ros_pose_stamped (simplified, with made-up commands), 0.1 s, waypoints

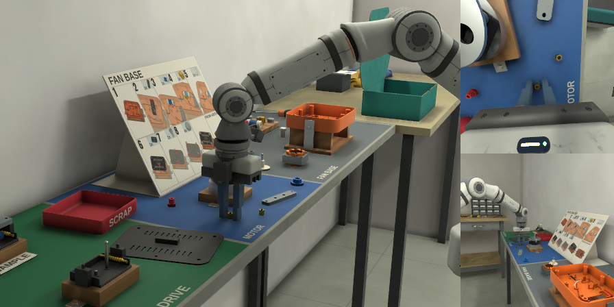R 472 532 12, 0 0 -100, -98 -20 0, 20. Camera -414 1533 498, 64 -72 -26, -74 -67 2
pose: {position: {x: 0.4717, y: 0.5323, z: 0.0122}, orientation: {x: 0.775, y: -0.632, z: -0.001, w: 0.002}}
gripper: {position: 0.0198}

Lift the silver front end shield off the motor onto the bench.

pose: {position: {x: 0.4728, y: 0.5330, z: 0.0461}, orientation: {x: 0.795, y: -0.606, z: 0.017, w: -0.030}}
